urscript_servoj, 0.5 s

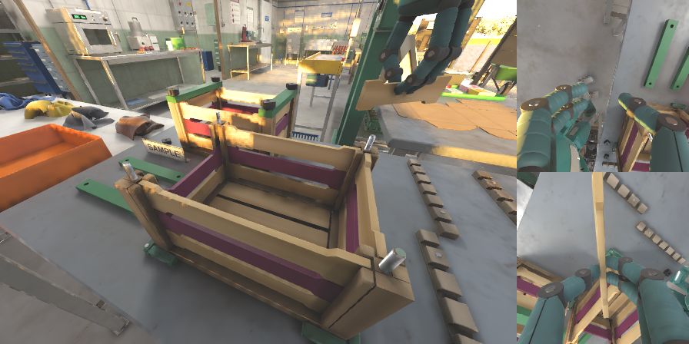R joints 86 67 -65 94 -83 96 35, 482 -269 235, -10 -1 -99, -98 -18 10, 1, tips 0 -10 144, 12 9 146, -12 9 146. L joints 101 106 -87 138 -78 78 31, 299 329 252, 0 0 -100, 93 -36 0, 39, tips 0 29 145, 12 -27 146, -12 -28 147. Torso joints 471. Base. Head -5 38. Camera 194 -8 294, 78 -7 -62, -9 -100 0
servoj([1.4981, 1.1694, -1.1389, 1.6330, -1.4537, 1.6792, 0.6190]) # right
rq_move(252) # right
set_thumb([0.000, -0.010, 0.144]) # right
set_index([0.012, 0.009, 0.146]) # right
set_middle([-0.012, 0.009, 0.146]) # right
servoj([1.7570, 1.8536, -1.5187, 2.4150, -1.3578, 1.3691, 0.5333]) # left
rq_move(175) # left
set_thumb([0.000, 0.029, 0.145]) # left
set_index([0.012, -0.027, 0.146]) # left
set_middle([-0.012, -0.028, 0.147]) # left
set_torso([0.471])
set_base([0.000, 0.000, 0.0000])
set_head([-0.0883, 0.6642])

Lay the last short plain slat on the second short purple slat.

servoj([1.5871, 0.9004, -1.1584, 1.6584, -1.4821, 1.7141, 0.6080]) # right
rq_move(255) # right
set_thumb([0.000, 0.018, 0.127]) # right
set_index([0.012, -0.015, 0.134]) # right
set_middle([-0.012, -0.014, 0.134]) # right
servoj([1.7570, 1.8546, -1.5190, 2.4152, -1.3578, 1.3683, 0.5322]) # left
set_index([0.012, -0.028, 0.146]) # left
set_head([-0.0870, 0.6640])
